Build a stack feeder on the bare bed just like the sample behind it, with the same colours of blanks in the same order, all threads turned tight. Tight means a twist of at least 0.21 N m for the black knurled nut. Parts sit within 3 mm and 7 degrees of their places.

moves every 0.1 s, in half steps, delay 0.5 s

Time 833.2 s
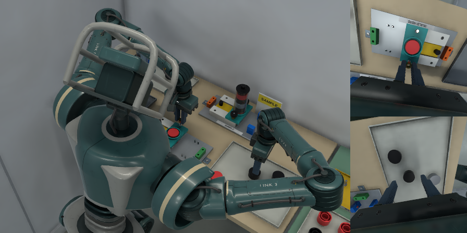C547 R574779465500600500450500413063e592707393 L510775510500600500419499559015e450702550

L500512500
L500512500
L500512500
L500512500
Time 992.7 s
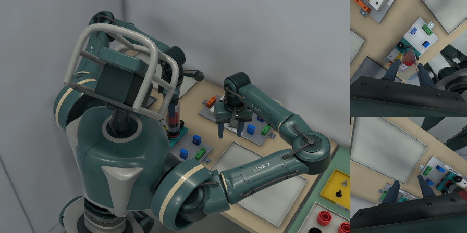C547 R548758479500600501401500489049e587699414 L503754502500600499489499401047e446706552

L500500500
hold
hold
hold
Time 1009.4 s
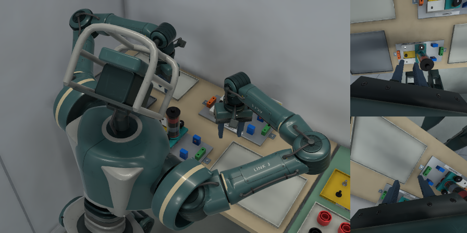C547 R548758479500600501401500489049e587699414 L494744521500600500563500422024e430704552

L476518552503462501500
L486516531503474501500
L494512514502486499500
L498506505
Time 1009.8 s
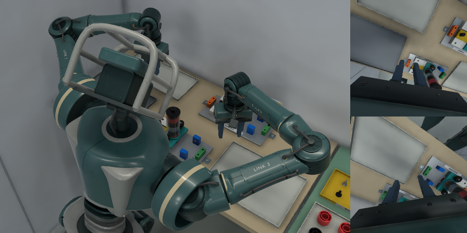C547 R548758479500600501401500489049e587699414 L484747544500600499591499459024e412710550

hold
hold
hold
hold
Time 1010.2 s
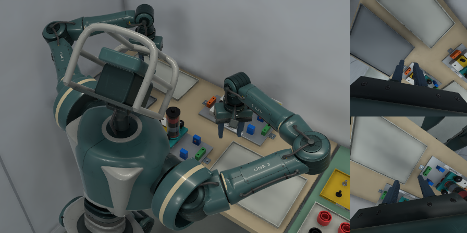C547 R548758479500600501401500489049e587699414 L479751554500600500599500483024e406714548

hold
hold
hold
hold
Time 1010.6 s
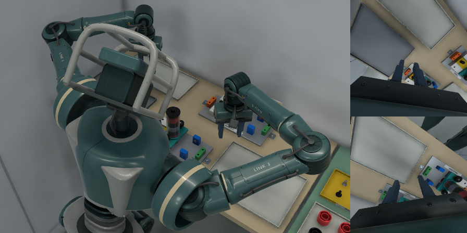C547 R548758479500600501401500489049e587699414 L479751554500600500599500483024e406714548

hold
hold
hold
hold
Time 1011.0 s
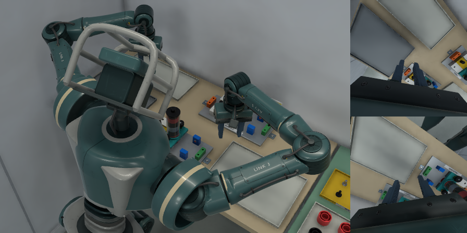C547 R548758479500600501401500489049e587699414 L479751554500600500599500483024e406714548

done
